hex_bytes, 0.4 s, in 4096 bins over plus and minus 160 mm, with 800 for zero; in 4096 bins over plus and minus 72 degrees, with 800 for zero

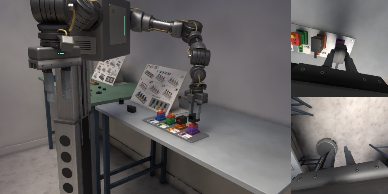R -211 161 591, 0 100 1, -65 0 -76, 28. L 251 401 1160, 0 100 0, 63 0 -78, 32. Base. Camera 503, 1 26 97, 100 -2 0

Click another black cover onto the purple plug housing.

800800800800800800BDB7FB8068438088107FFFF2800800800
